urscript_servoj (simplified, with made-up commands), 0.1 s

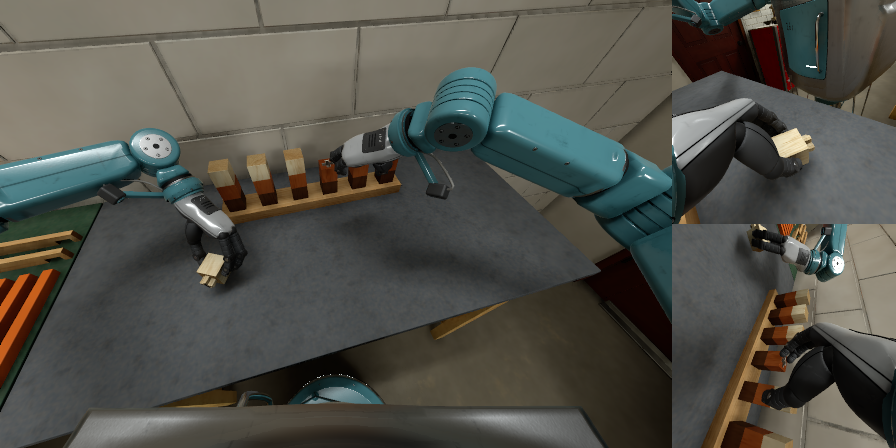R joints 85 37 -68 115 61 -63 -17, 537 -54 158, 54 -6 -84, 12 99 1, 59, tips 15 10 124, 21 84 125, 4 84 125. L joints 89 55 -91 96 129 -87 -56, 367 233 63, -49 11 -87, 23 97 0, 34, tips 15 -21 124, 21 -70 125, 4 -70 125. Torso joints 253. Base. Camera 165 0 459, 61 0 -79, 0 -100 0
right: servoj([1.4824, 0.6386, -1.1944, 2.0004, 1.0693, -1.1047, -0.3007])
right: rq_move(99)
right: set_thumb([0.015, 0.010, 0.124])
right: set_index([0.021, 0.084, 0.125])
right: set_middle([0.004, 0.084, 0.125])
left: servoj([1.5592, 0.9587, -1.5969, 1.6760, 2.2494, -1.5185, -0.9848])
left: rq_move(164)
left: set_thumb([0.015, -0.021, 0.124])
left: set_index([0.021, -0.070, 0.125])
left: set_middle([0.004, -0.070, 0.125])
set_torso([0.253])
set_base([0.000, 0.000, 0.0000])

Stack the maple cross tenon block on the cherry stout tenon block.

right: servoj([1.4817, 0.6365, -1.1961, 1.9977, 1.0673, -1.1065, -0.2988])
right: rq_move(98)
left: servoj([1.5685, 0.9562, -1.6116, 1.6718, 2.2554, -1.5148, -0.9903])
left: rq_move(203)
left: set_thumb([0.017, -0.047, 0.117])
left: set_index([0.021, -0.053, 0.120])
left: set_middle([0.004, -0.060, 0.122])
set_base([0.000, 0.000, 0.0001])
